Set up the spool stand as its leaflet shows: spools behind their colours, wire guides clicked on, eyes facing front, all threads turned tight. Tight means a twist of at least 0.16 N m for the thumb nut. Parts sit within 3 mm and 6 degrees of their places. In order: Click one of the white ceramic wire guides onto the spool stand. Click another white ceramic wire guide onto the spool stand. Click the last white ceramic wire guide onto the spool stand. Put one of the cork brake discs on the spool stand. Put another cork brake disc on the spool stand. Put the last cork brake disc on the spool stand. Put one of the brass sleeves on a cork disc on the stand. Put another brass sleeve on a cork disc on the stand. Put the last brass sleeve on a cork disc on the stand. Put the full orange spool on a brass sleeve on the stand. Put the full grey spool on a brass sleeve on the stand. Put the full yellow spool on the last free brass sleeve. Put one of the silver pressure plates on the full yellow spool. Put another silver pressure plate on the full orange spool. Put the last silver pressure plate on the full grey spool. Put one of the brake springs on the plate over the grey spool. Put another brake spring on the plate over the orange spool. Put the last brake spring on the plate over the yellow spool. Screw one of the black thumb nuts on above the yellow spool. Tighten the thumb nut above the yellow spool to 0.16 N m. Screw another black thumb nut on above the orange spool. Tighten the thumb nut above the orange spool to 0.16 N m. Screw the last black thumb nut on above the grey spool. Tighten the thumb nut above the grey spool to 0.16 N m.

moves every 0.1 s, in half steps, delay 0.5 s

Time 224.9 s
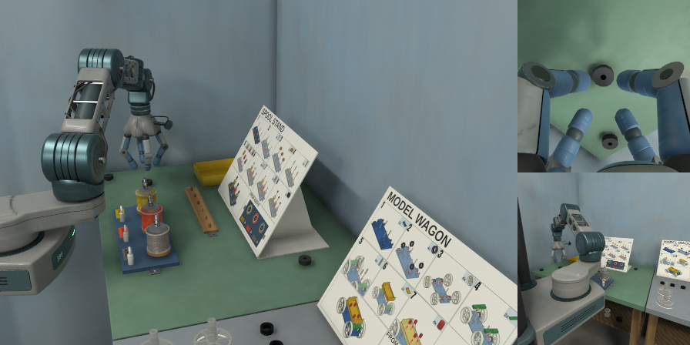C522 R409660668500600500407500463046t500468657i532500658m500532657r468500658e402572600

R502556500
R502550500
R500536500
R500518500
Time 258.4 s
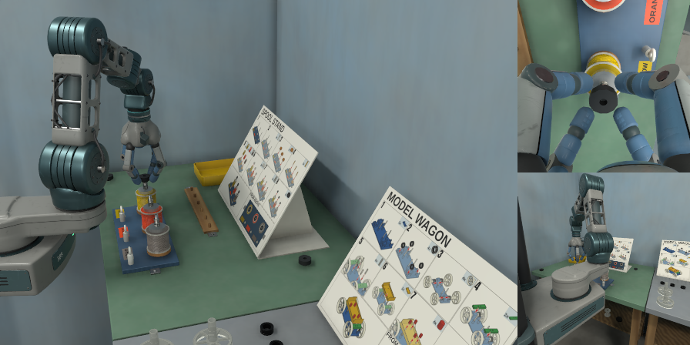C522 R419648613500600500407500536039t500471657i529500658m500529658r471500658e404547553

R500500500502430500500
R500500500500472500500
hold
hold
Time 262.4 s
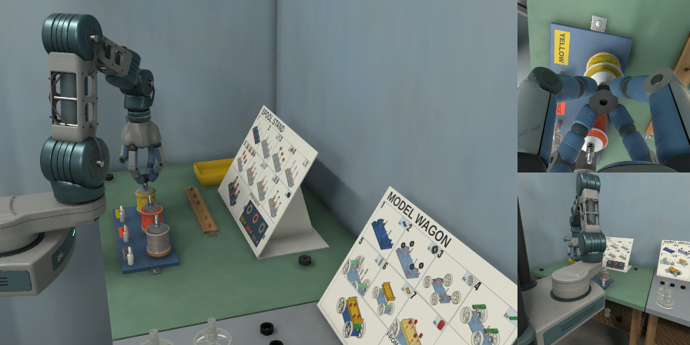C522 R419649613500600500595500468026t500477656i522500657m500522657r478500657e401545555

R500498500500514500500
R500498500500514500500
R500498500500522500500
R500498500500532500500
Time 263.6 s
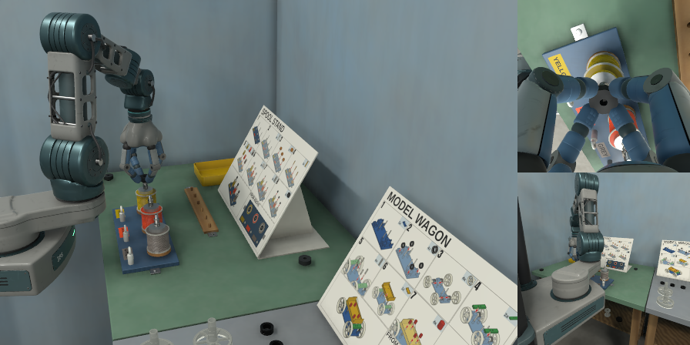C522 R419649614500600500566500425024t500478656i521500656m500521656r478500657e400545556

hold
hold
Rt500511495i479501490m500480490
Rt500505498i490500496m500490496r511500495
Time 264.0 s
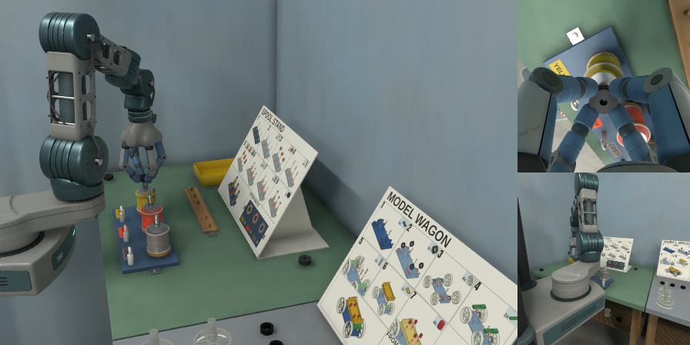C522 R419649614500600500560500420024t500478656i521500656m500521656r478500657e399545556

Rt500499500i501500500m500501500r499500500
Rt500498500i502500500m500502500r498500500
Rt500496500i504500500m500504500r496500500
Rt500492500i508500500m500508500r491500500
Rt500492500i508500500m500508500r491500500
Rt500495501m500506501r494500501
hold
Ri501500501
R500498498
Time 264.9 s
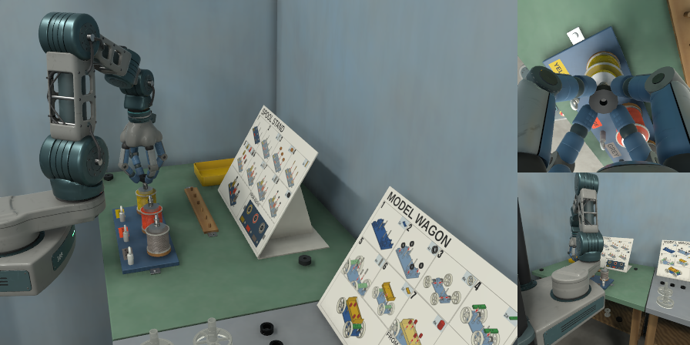C522 R419649614500600500560500420030t500475656i524500657m500524657r476500657e399545556

R500478498500496500500
R500450500500492500500
R491432514500472500500
R479430532500444500500
R468452549500424500500
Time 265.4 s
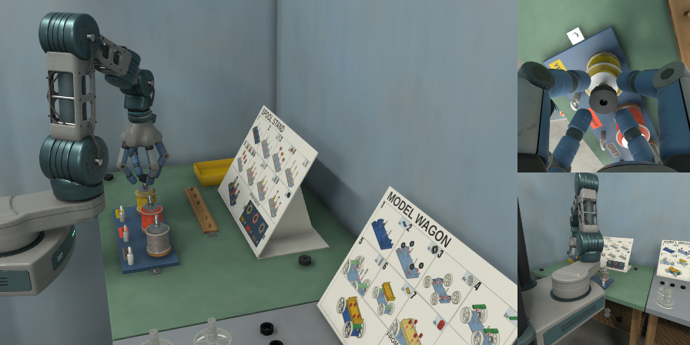C522 R419649614500600500559500420045t500468657i532500657m500532657r467500658e399545556

R460480559500418500500
R458504559498414500500
R460514559500414500500
R463518554500414500500
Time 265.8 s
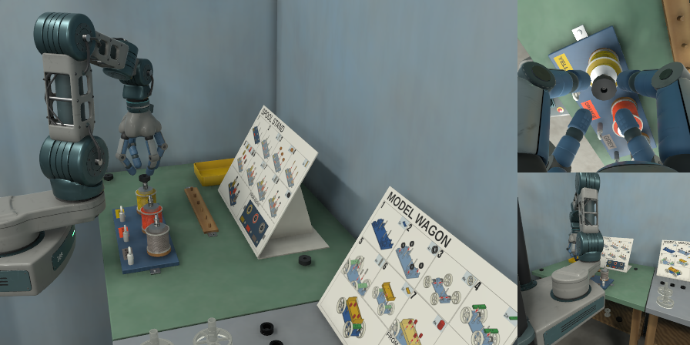C522 R419640614500600501567500425045t500468657i532500658m500532658r467500658e398544552

R466520549500416500500
R468520549500416500500
R468520549502416500500
R468518547502414500500
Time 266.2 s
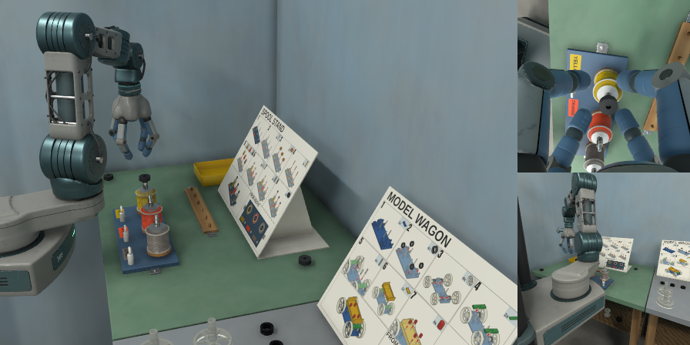C522 R411634625500600500597500474045t500468657i532500658m500532658r467500658e397545559

R469518544502414500500
R469518544500416502500
R468518547500416502500
R468520547500416500500
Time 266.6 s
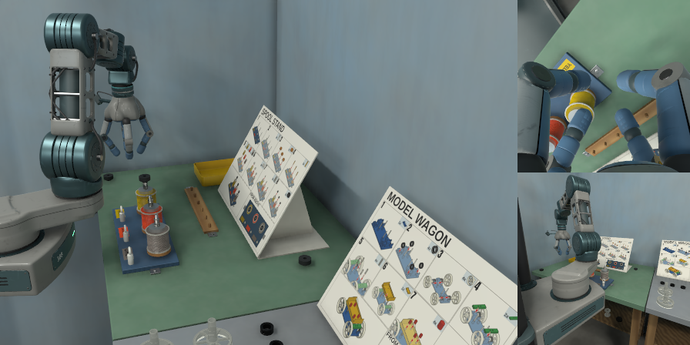C522 R404638636500600499593500536045t500468657i532500658m500532658r467500658e396547570

R468520547502414500500
R468520549502414500500
R467520551502416500500
R463522552500416500500
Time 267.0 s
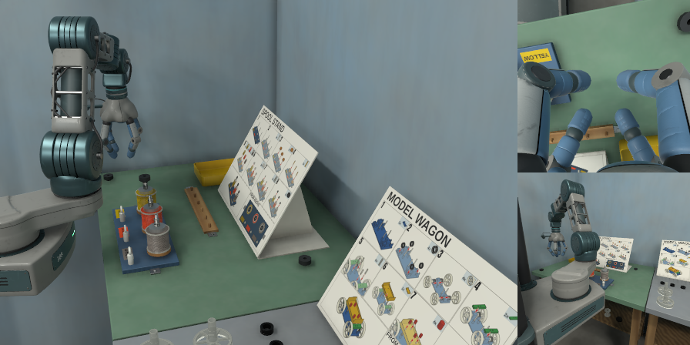C522 R397642646500600500554500584045t500468657i532500658m500532658r467500658e394550580

R461522554500416500500
R461528561502414500500
R458534565502416500500
R460540559502432500500
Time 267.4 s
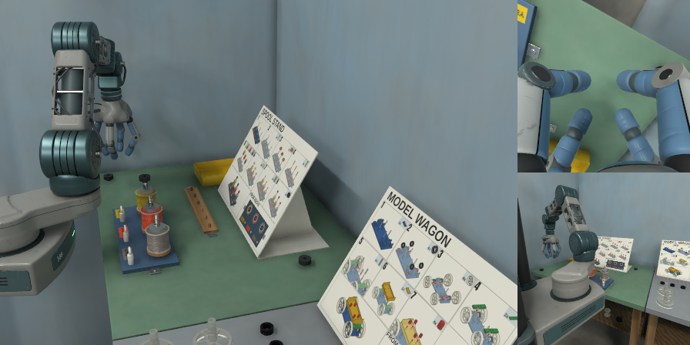C522 R390646656500600500494500600045t500468657i532500658m500532658r467500658e391555590

R468546547502454500500
R482536527502476500500
R492516510502490500500
hold
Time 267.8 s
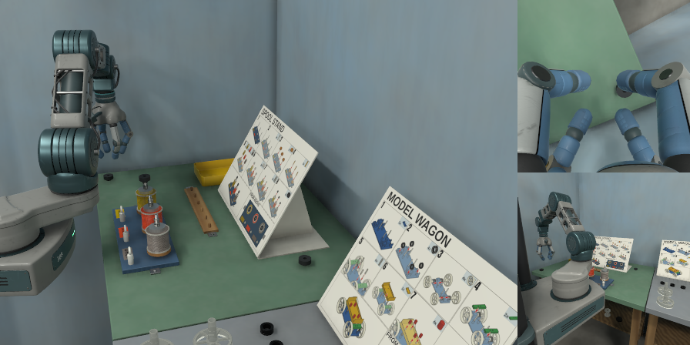C522 R382652668500600499437500578045t500468657i532500658m500532658r467500658e387561601

hold
R500502500
R502518501
R502536500
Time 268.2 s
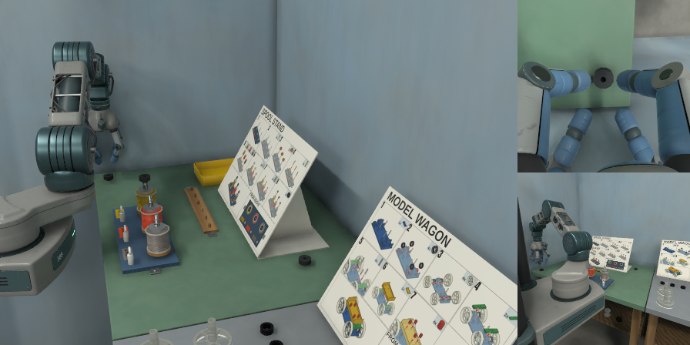C522 R375660678500600499413501549045t500468657i532500658m500532658r467500658e382570611

R502552500
R502558500
R502550500
R500536500
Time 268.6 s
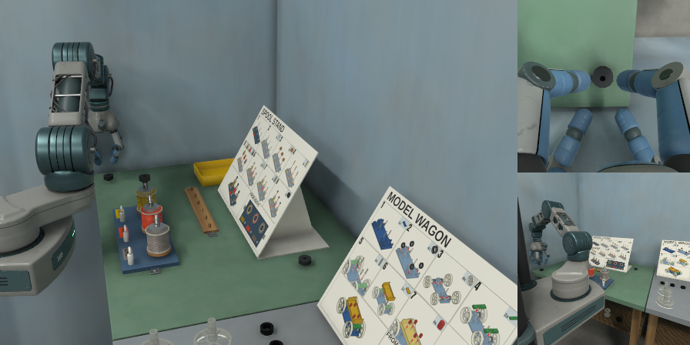C522 R375661679500600500412500548045t500468657i532500658m500532658r467500658e382570611

R500518500
R500506500
hold
hold
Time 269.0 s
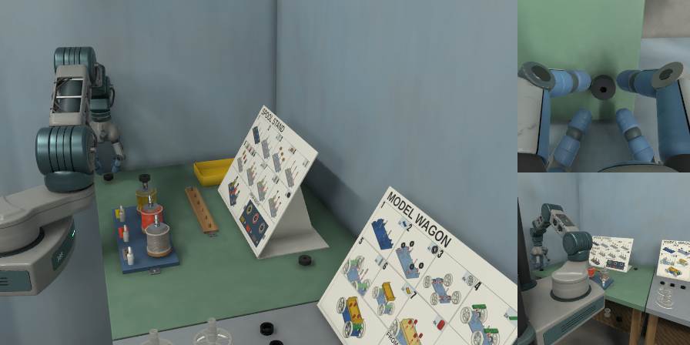C522 R376670679500600500412500548045t500468657i532500658m500532658r467500658e382574614

Rt500506500i493500500m500494500r507500500
Rt500512500i487500500m500488500r513500500
Rt500509500i491500500m500491500r509500500
Rt500504498i493500497m500493497r507500497
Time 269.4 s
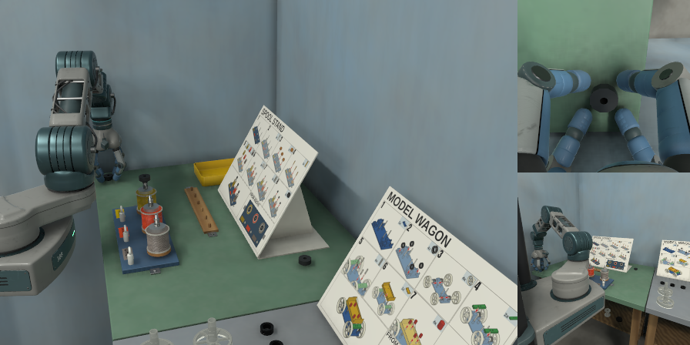C522 R376675679500600500412500548045t500468657i532500658m500532658r467500658e382576616

Rt500507496i488500494m500488494r513500494
Rt500511494i481500490m500481490r519500490
R500496498i482500491m500483492
R504474493m500483492
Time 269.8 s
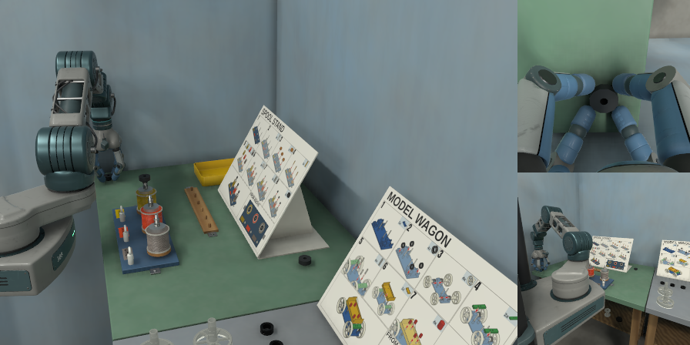C522 R376675679500600500412500548030t500476658i524500658m500525658r475500658e382576616

R512452481500496500500t500509496i483500492
R529440450500492500500
R544440418500488500500
R557444400498484500500
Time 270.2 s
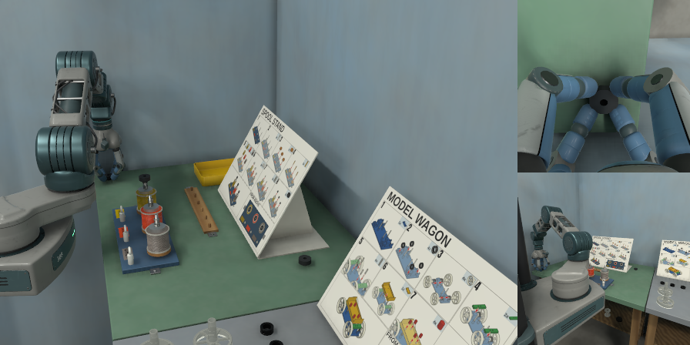C522 R376675679500600500412500548027t500478656i523500657m500523657r477500657e382576615

R557448394498480500500
R557450394498478500500
R559448394498478500500
R559446394498478500500
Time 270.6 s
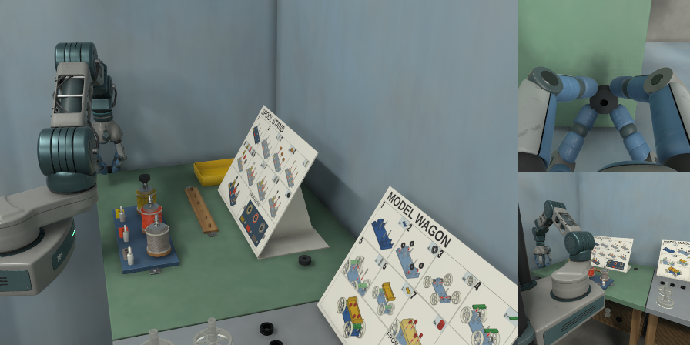C522 R380666672501600501411500545027t500478656i522500657m500523657r477500657e384570609

R558444396498476500500
R558444396498476500500
R560448395496476501500
R561454393496476501500
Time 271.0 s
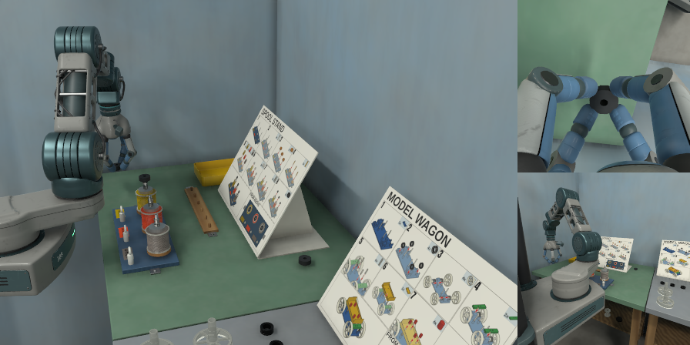C522 R392655650500600501405500532027t500478656i522500657m500523657r477500657e393557588

R561460391498476500500
R562468387498478500500
R562480387498480500500
R561502391498482499500
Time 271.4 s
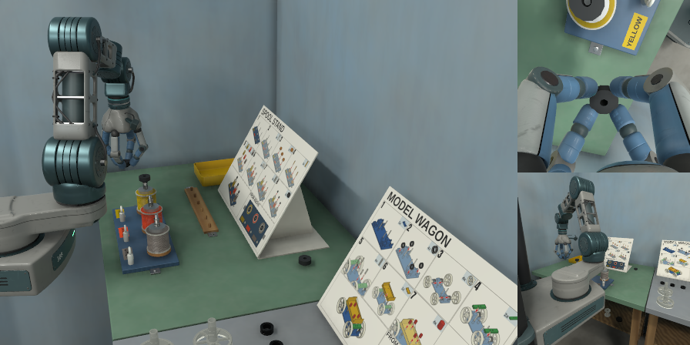C522 R404643628500600501401500515027t500478656i522500657m500523657r477500657e399548565

R557522400498486499500
R539540431498492500500
R522546464
R507532488
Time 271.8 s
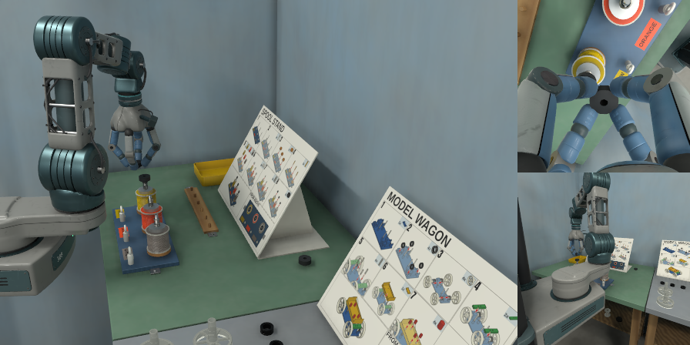C522 R417635605500600501400500499027t500478656i522500657m500523657r477500657e402545541

R501510496500500498500
R500500498
hold
hold
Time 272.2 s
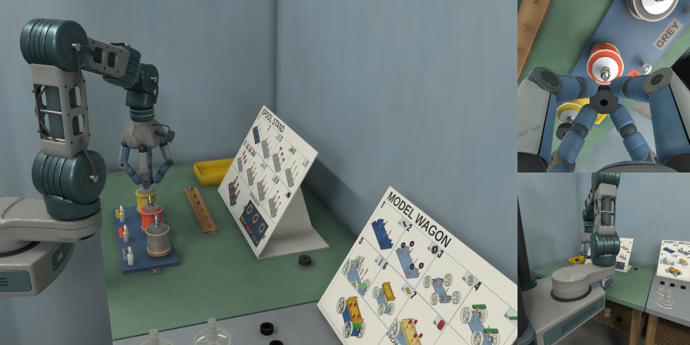C522 R427641587499600500401499490027t500478656i522500657m500523657r477500657e401544528

hold
R500500500
hold
R500502500
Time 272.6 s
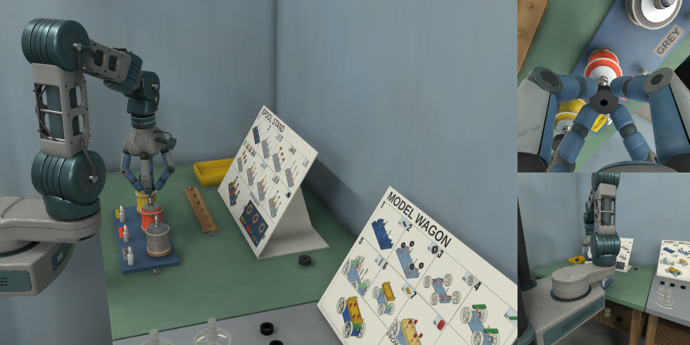C522 R428644586500600500401500490027t500478656i522500657m500523657r477500657e401544528

hold
R500500500
hold
R500502500
R502506500500498500500
R502510500
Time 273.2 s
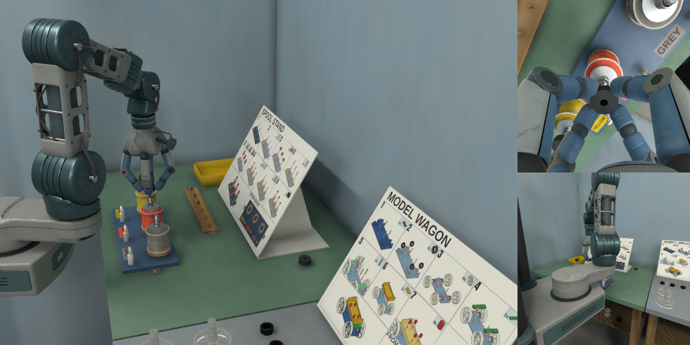C522 R428644586500600500401500490027t500478656i522500657m500523657r477500657e401544528

R502512500
R500512500
R500512500
R500510500
R500506500
hold
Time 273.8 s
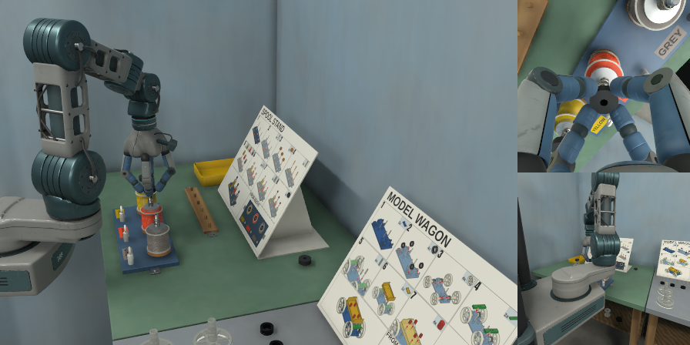C522 R428645586500600500401500489027t500478656i522500657m500523657r477500657e402544529

hold
R502502500500518500500t500511495i478500489m500478489r522500489
R502500500500540500500t500512495i477500488m500477488r523500488
R500500500500572500500
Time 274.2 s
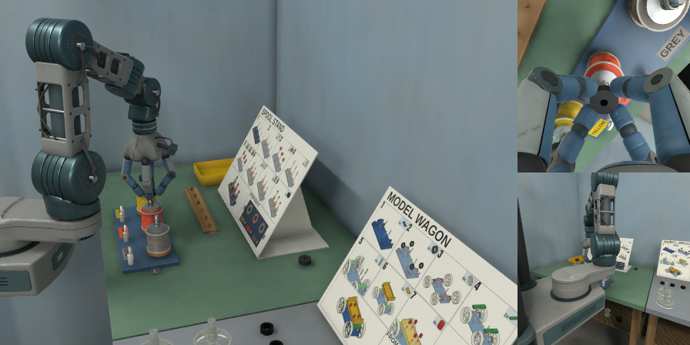C522 R428648586500600500401500489027t500478656i523500657m500523657r477500657e402544530

R500500500500600500500
R500500500500616500500
R500500500500618500500
R500500500500618500500e501500498
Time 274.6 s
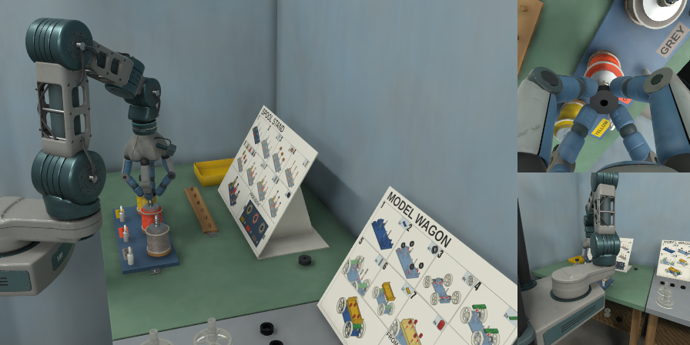C522 R428648586500600500400500498026t500478656i522500657m500523657r477500657e402544530

R500500500500618500500
R500500500500618500500
R500502500500618500500
R500500500500618500500
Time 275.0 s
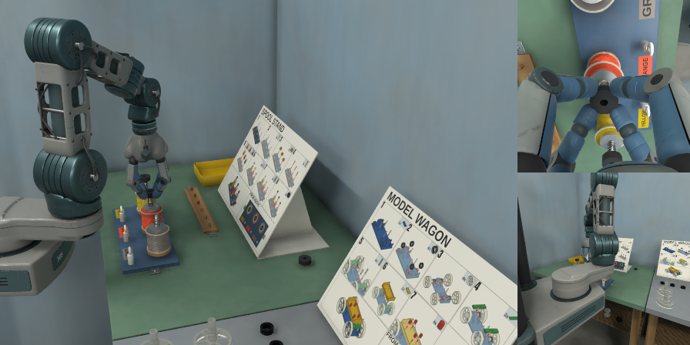C522 R428648586500600500424500565026t500478656i522500657m500523657r477500657e402544531

R500500500500618500500
R500502500500618500500
R500500500500618500500
R500500500500618500500
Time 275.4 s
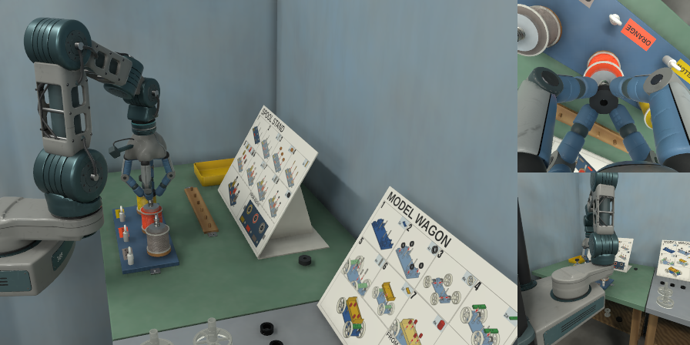C522 R428648586500600500500500600026t500478656i522500657m500523657r477500657e401544530

R500502500500618500500
R500500500500618500500
R500500500502618500500e502500500
R500502500502616500500
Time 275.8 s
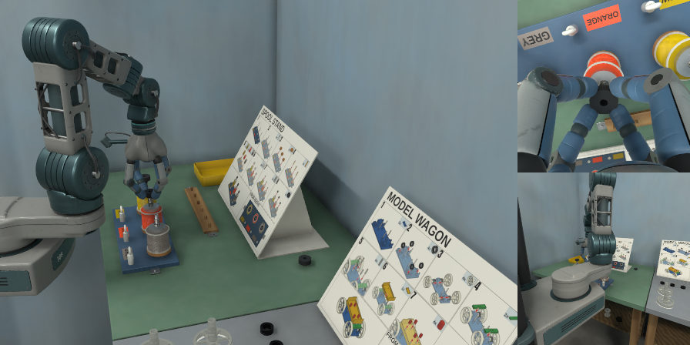C522 R428648586501600500576500565026t500478656i522500657m500523657r477500657e400544531

R500500500500616500500
R500500500500618500500e502500501
R500500500500618500500
R500500500502618500500
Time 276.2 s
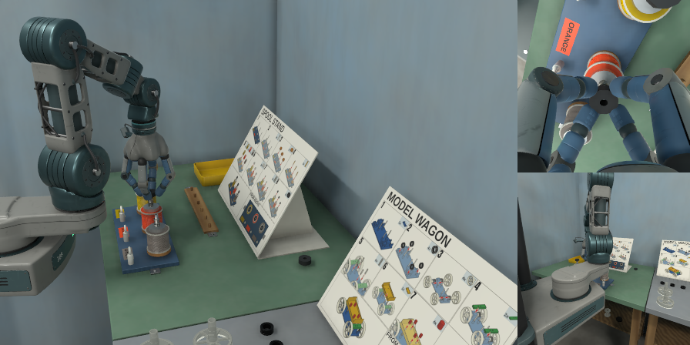C522 R428648586500600499599500484026t500478656i522500657m500523657r477500657e399544533

R500502500500614500500
R500500500500586500500
R500500500500556500500
R500500500500542500500
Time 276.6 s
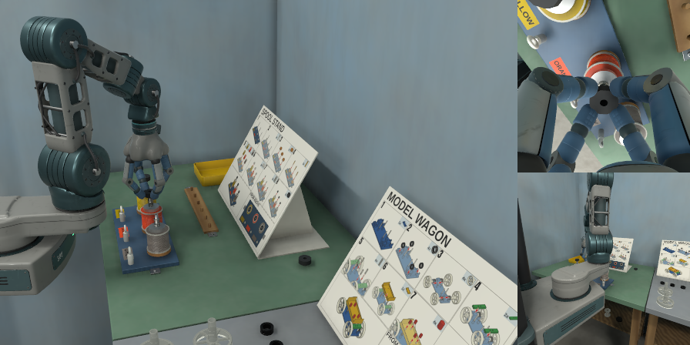C522 R428648586500600500553499415026t500478656i522500657m500523657r477500657e399544533

R500500500500540500500
R502500501500540500500e482504512
R502500501500536500500e464506523
R500500500
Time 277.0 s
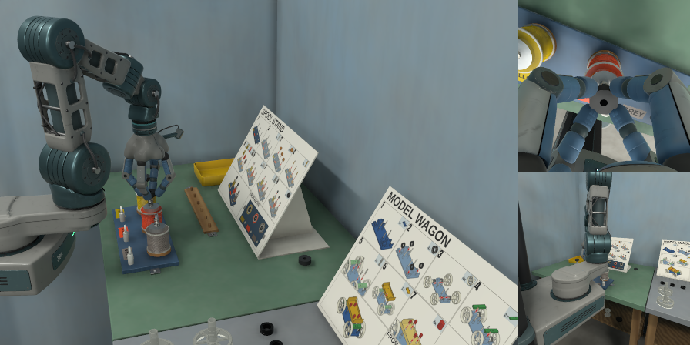C522 R428648586500600500484500401026t500478656i522500657m500523657r477500657e397544534

R500500500500506498500
hold
hold
Rt500508496i484499492m500483492r517499492
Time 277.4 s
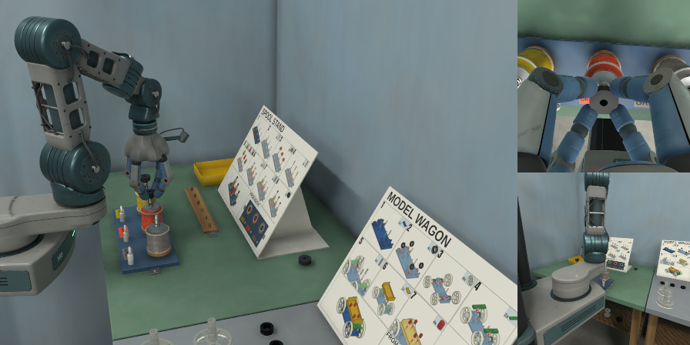C522 R428648586499600500456500410026t500478656i522500657m500523657r477500657e395544535

R500500500500498500500t500502499i495500498m500495498r505500498
R500500500500490500500t500499500i501500500m500501500r499500500
R500502500500476500500t500497500i503500500m500503500r497500500
R500502500500440500500t500496500i504500500m500504500r496500500
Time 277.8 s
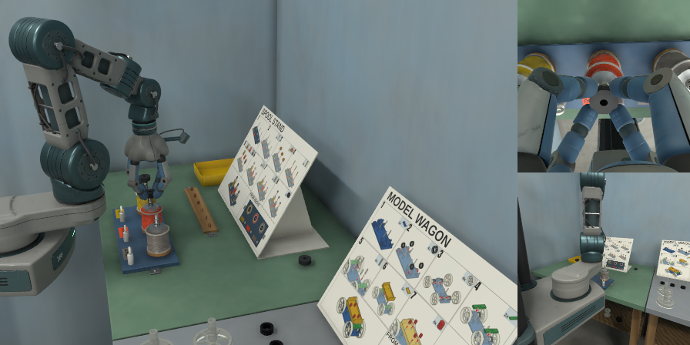C522 R428648586500600500451500413026t500478656i522500657m500523657r477500657e391545537

R502500500500406500500
R502500500500388500500i503500500r497500500e526496488
R500500500500384500500t500498501i502500500m500502500e540496478
R500500500500384502500i502500500
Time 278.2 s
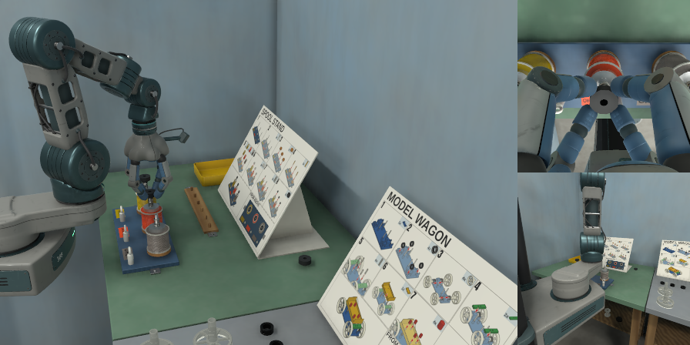C522 R428648586500600500456500410030t500476657i524500657m500525657r476500657e392545536

R500500498500384502500r499500500
R498500500500384500500t500499500
R500500500502384500500
R500500500500384502500
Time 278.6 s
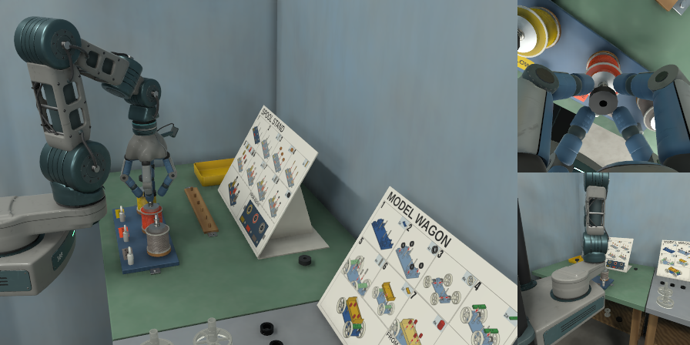C522 R428648586500600500522500402036t500473657i528500657m500528657r472500657e395544535

R500500500500384500500
R500500500500386500500
R500498498500386500500
R500500500500384500500
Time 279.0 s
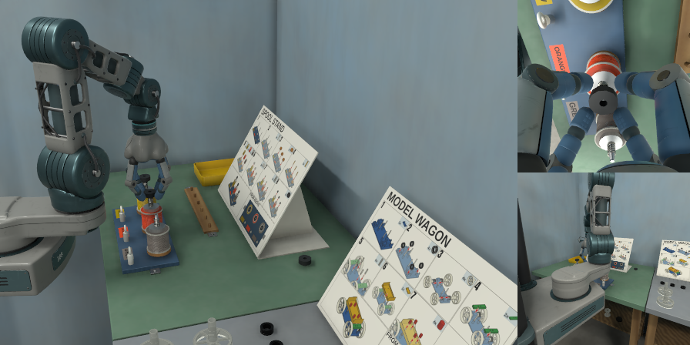C522 R428648586500600500588500453039t500471657i529500657m500529657r471500657e400544532

R500500500500384500500
R500500500500384500500
R500500500500384500500
R500500500500384500500
